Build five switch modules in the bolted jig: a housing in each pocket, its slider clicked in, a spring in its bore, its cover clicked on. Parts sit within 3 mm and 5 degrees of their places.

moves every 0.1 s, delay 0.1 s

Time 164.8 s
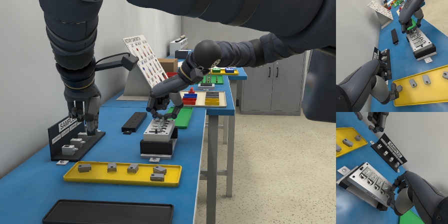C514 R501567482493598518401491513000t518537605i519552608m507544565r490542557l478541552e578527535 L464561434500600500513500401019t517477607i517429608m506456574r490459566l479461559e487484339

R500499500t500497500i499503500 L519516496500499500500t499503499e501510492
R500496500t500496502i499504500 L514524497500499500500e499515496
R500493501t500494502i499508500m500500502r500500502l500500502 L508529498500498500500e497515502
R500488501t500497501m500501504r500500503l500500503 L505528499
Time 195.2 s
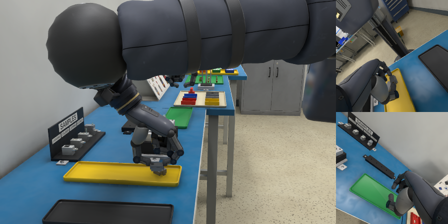C514 R516556540500600500401500513006t517532607i518562608m507543574r490540566l478539559e620510548 L499573420500600500400500495012t518473607i517435608m507456567r490460559l479460554e483506348

L499477507500459500500m500500497l500499498e508491469
L499475512500456499500m500499497r499499498l500499498e508487473
L499476517500455499500e507485479
L499480522500455500500
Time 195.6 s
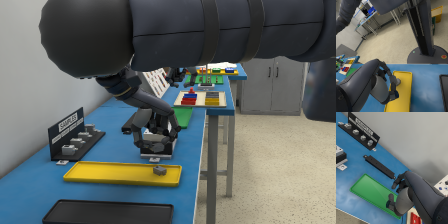C514 R516556539500600500401500513006t517532607i518562608m507543574r490540566l478539559e620510548 L498563425501600499423500436013t518473607i517435608m507456563r490459557l478459552e487501336

L499484524500456500500r500498499
L500488524500460499500e501480500
L499493523500464499500
L499495523500466500500
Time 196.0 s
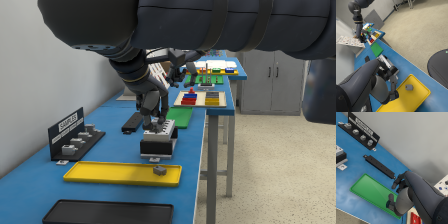C514 R516556539500600500401500513006t517532607i518562608m507543574r490540566l478539559e620511548 L498557436501600499474500404013t518473607i517435608m507455563r490457556l478458551e487493336

L500498522500467500500
L500500522500467499500e493503520
L499500523500466499500e491511525
L498500525500463500500
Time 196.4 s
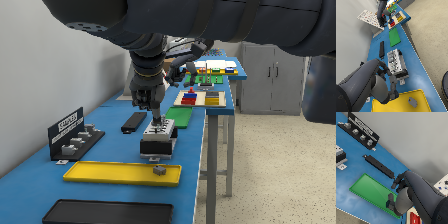C514 R516556539500600500401500513006t517532607i518562608m507543574r490540566l478539559e620510548 L498557445503600499523499403013t518473607i517435608m507455563r490457556l478458551e484493345

L498499527501460501500
L498499529501457501500
L498500528501455500500e497505563
L498503525501455500500e501504562
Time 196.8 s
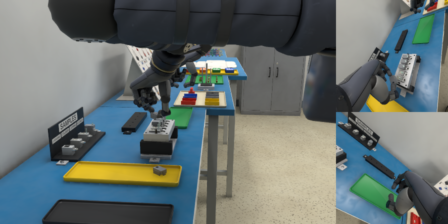C514 R516556539500600500401500513006t517532607i518562608m507543574r490540566l478539559e620510548 L497557458502600502576500435013t518473607i517435608m507455563r490457556l478458551e481495367

L499506519500458500500e506507559
L500509511500464500500e507510545
L500510505500474501500
L500509501499487501500
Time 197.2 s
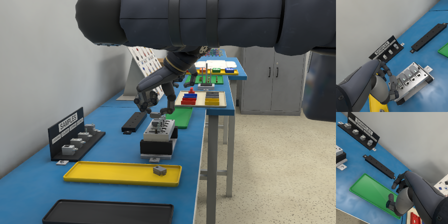C514 R516556539500600500401500513006t517532607i518562608m507543574r490540566l478539559e620510548 L497560464501600504598500482013t518473607i517435608m507455563r490457556l478458551e483499386

L500505500
L500503499
hold
hold
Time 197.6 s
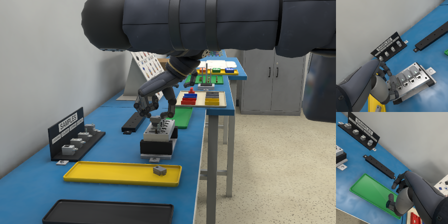C514 R516556539500600500401500513006t517532607i518562608m507543574r490540566l478539559e620510548 L496562464500600503599500485013t518473607i517435608m507455563r490457556l478458551e484500388

hold
L500500500501500499500
L500501500503499498500
L500503500
L500504500
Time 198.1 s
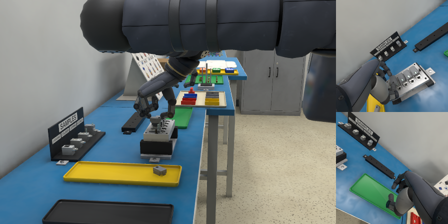C514 R516556539500600500401500513006t517532607i518562608m507543574r490540566l478539559e620510548 L496562464502600506599499486013t518473607i517435608m507455563r490457556l478458551e483501386

L501505500
L501506500
L500506500
L500506500
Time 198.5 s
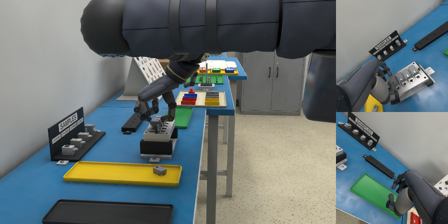C514 R516556539500600500401500513006t517532607i518562608m507543574r490540566l478539559e620510548 L497565464502600506599499486013t518473607i517435608m507455563r490457556l478458551e484503387

L500505500
hold
hold
hold
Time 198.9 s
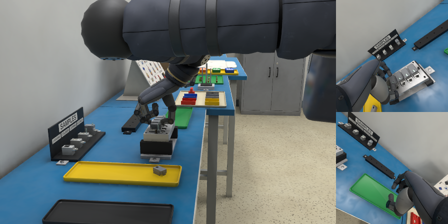C514 R516556539500600500401500513006t517532607i518562608m507543574r490540566l478539559e620510548 L497566464502600506599499486013t518473607i517435608m507455563r490457556l478458551e484504387

hold
Lt500494497i501507498
Lt500497499i501503499
Lt500501500i500499500
